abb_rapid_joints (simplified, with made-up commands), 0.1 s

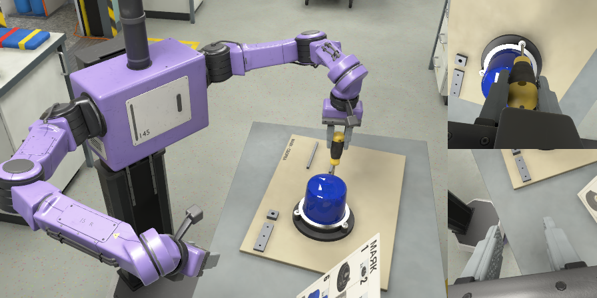R joints 107 45 72 68 114 108 -124, 561 -200 1081, -24 67 -71, 94 34 0, 50. L joints 99 60 98 99 -33 -134 -140, 501 304 1078, -1 2 -100, 76 65 0, 32. Torso joints 753. Base. Camera 1110 -573 1864, -62 50 -61, 64 76 -3
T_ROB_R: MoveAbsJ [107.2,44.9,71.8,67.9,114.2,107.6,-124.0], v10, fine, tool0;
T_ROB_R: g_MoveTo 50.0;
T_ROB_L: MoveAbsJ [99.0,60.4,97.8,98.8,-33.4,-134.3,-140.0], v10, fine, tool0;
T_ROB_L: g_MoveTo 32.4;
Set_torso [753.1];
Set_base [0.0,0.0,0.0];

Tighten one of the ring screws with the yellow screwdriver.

T_ROB_R: MoveAbsJ [107.3,44.9,71.8,67.9,114.2,107.6,-123.9], v10, fine, tool0;
T_ROB_L: MoveAbsJ [99.0,60.3,97.5,98.5,-32.9,-134.7,-139.8], v20, fine, tool0;
T_ROB_L: g_MoveTo 0.0;
